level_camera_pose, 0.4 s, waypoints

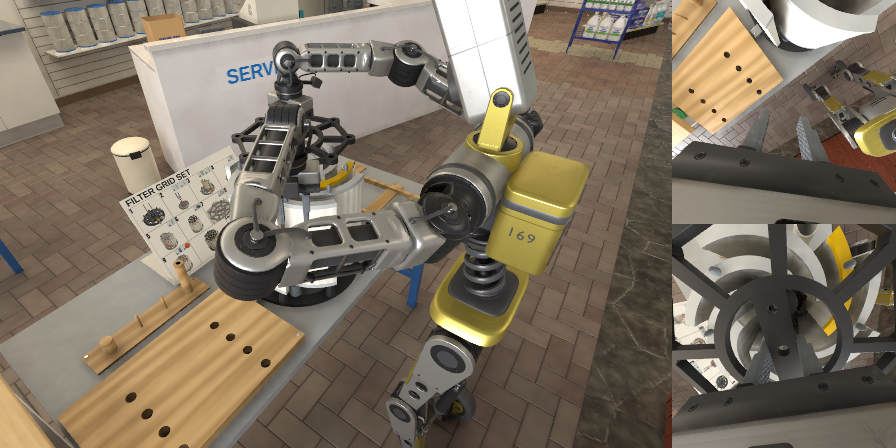R -116 473 930, 0 100 0, 81 0 -59, 34. L -89 495 628, 0 100 0, 100 0 7, 39. Base. Camera 887, 0 63 77, 100 0 0
R471618483500600500581500441034 L478624407500600500600500507039 B500500500

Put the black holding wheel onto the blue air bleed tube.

R470621481500600500581500441024
